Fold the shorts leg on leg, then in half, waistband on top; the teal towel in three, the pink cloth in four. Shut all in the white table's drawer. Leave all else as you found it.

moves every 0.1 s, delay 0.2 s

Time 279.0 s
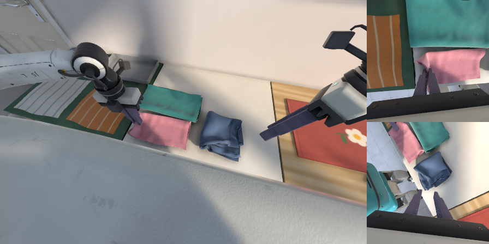C560 R561579288470595498578526557039e631510233 L456610314507600499599493485007e380539291 E514560

L521477496500500505500
L521480495501500505500
L521485495501501505500
L520489496501501505500
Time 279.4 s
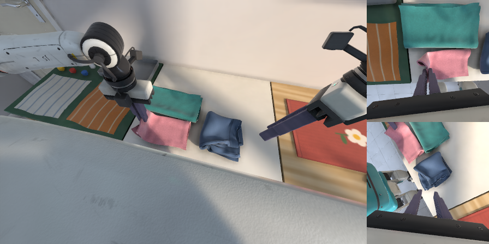C560 R561580288470595498578526557039e631511233 L464601313500600500599500484007e389537303 E514560

L518494496500500503500
L516498497
L515500497
L515501497
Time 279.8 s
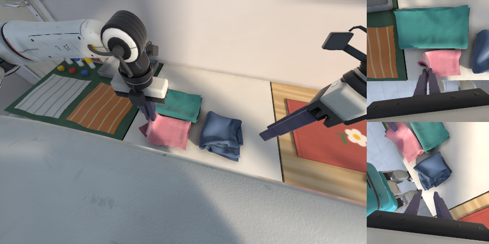C560 R561580288470595498578526557039e631511233 L473596311493600501598507484007e402535312 E514560

L516502497500500502500
L516504496501501505500
L517507496501501506500
L517510496501500506500e533500511
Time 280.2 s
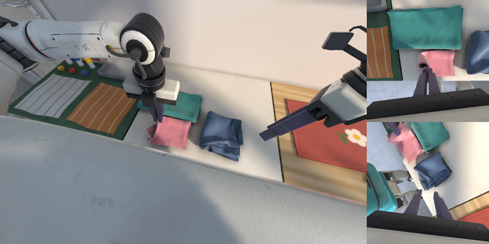C560 R561580288470595498578526557039e631511233 L480596309491600501598509484007e410535317 E514560

L516513496501500506500e533496509
L516514496501501505500e532492507
L516515496501501505500e530495506
Re501503499 L515515496501501505500e531503504
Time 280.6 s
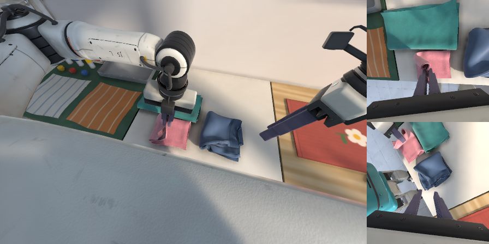C560 R561580288470595498578526557039e631511233 L488601307481598502597519483007e425535321 E514560

L513514497501501506500e531507502
L512513497501500505500e528500501
L510512498501500503500e522497500
L509510499e513497500
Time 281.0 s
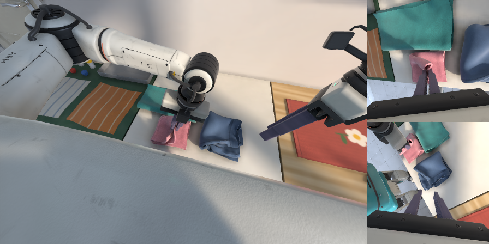C560 R561580288470595498578526557039e631511233 L494608306472596504594528483007e439535323 E514560

L508509499e508499500
L507508499
L504505499
hold
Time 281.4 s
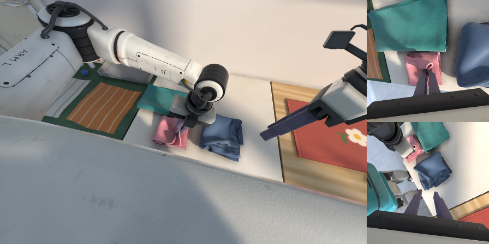C560 R561579288470595498578526557039e631511233 L498612305471596505594530483007e446533323 E514560

hold
hold
L502503500
L503506499
L504507499
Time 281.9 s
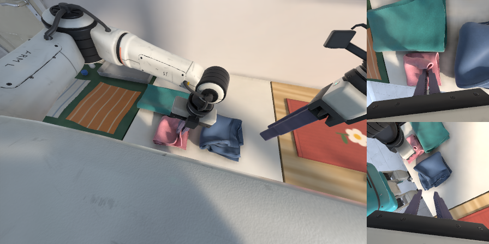C560 R561579288470595498578526557039e631511233 L498612305471596505594529483007e447534323 E514560

L504505499500500500504
L504502499499500497500
L505500498499501494514
L505500499499501493500
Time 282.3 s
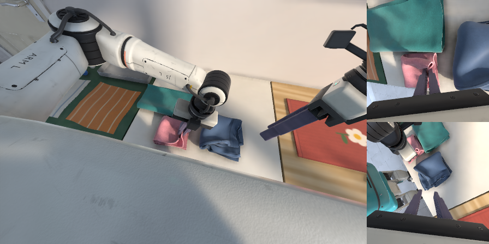C560 R561579288470595498578526557039e631511233 L500615305471596505594530483007e449535323 E514560

L505500499499501494513
L505499499499501494500
L505499499499501493510
L505499498499501493500
